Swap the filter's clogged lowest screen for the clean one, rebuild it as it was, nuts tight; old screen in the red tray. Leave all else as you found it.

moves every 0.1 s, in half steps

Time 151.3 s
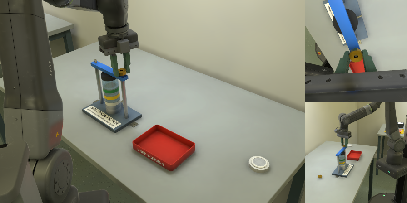C534 R475624472500600500586500551028e445521396

R500498500500458500500
R500498500500418500500
R500498500500394500500
R500498500500384500500
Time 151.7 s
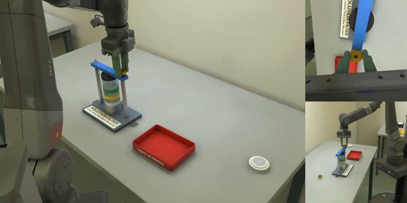C534 R475624472500600500541500591028e445521397

R500498500502380500500
R500498500502378500500
R500498500500378500500
R500498500500378500500
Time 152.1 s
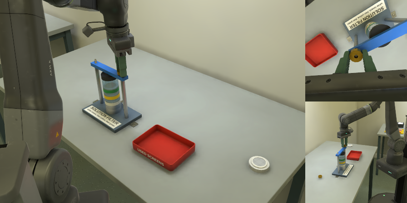C534 R475624472500600500454500589028e445521397

R500498498502380500500
R500498498502380500500
R500498498500380500500
R500498498500378500500
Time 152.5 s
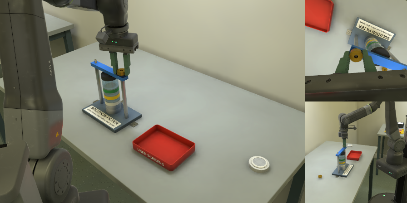C534 R475624472500600500402500520028e445521397

R500498498500378500500
R500498498500380500500
R500498498500380500500
R500498498500380500500
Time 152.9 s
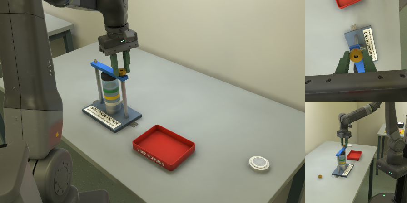C534 R475624472500600500423500436028e445521397

R500498498500378500500
R500498498500378500500
R500498498500380500500
R500498498500380500500
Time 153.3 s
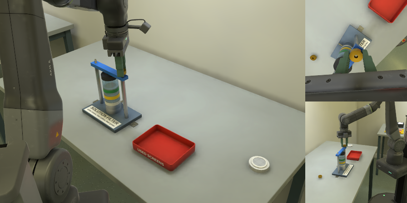C534 R475624472500600500502500400028e445521396

R500498498500380500500
R500498498500380500500
R500498498500386500500
R500498500500400500510
